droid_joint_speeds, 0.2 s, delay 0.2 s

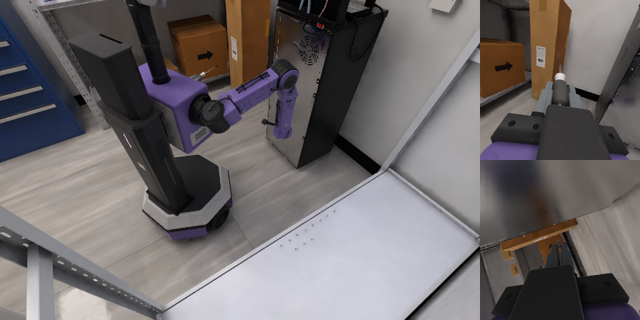R joints 117 25 -6 108 -82 73 75, 548 -260 469, 77 54 -35, -31 -16 -94, 7. L joints 26 83 108 132 -75 73 -82, 488 300 559, 100 0 0, 0 -100 -5, 29. Torso joints 363. Base. Camera -403 -727 1312, 51 41 -76, 60 -80 -3

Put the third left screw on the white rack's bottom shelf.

[-0.17, 0.11, -0.36, -0.06, -0.30, -0.02, -0.02, 1.00, 0.00, 0.00, 0.00, 0.00, 0.00, 0.00, 0.00, 0.79, 0.000, 0.000, 0.000, 0.00]
